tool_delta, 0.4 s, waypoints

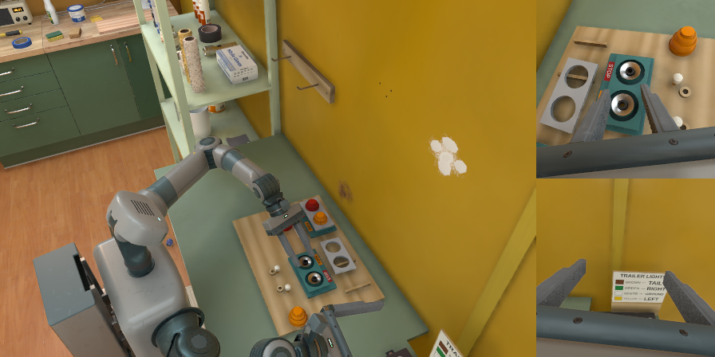R 204 834 425, 91 29 29, 29 5 -96, 128. L 54 1143 857, 43 74 -52, -77 0 -63, 49. Base. Camera 2064, -4 68 73, 100 5 0

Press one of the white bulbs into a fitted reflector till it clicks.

R500500500500500500500 L525585502491508509490 B500500500
